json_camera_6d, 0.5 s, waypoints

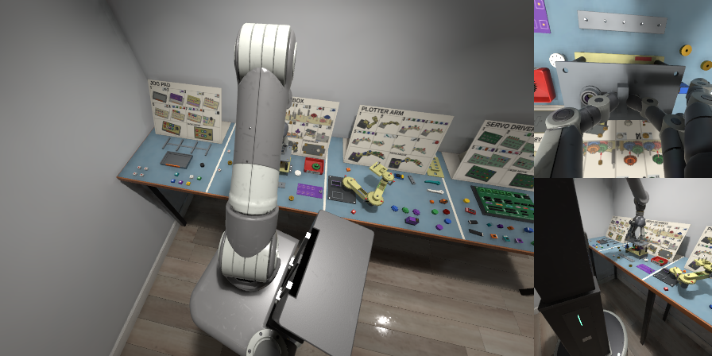R 28 -147 979, -7 54 84, -98 -20 5, 9, tips 0 -18 174, 30 101 174, 0 14 177, -30 94 177. Base. Head -64 56. Camera 873, 0 -56 -83
{"arm": {"position": [0.028, -0.147, 0.979], "rotation": [-0.195, 0.817, -0.542, -0.978, -0.200, 0.051], "gripper": 0.009, "thumb": [0.000, -0.018, 0.174], "index": [0.030, 0.101, 0.174], "middle": [0.000, 0.014, 0.177], "ring": [-0.030, 0.094, 0.177]}, "base": [0.000, 0.000, 0.000], "head": [-1.117, 0.976]}

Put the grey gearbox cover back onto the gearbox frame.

{"arm": {"position": [0.027, -0.140, 0.988], "rotation": [-0.195, 0.817, -0.542, -0.978, -0.200, 0.051], "gripper": 0.000, "thumb": [0.000, 0.011, 0.159], "index": [0.030, 0.107, 0.170], "middle": [0.000, -0.029, 0.149], "ring": [-0.030, 0.094, 0.177]}, "base": [0.000, 0.000, 0.000], "head": [-1.117, 0.976]}
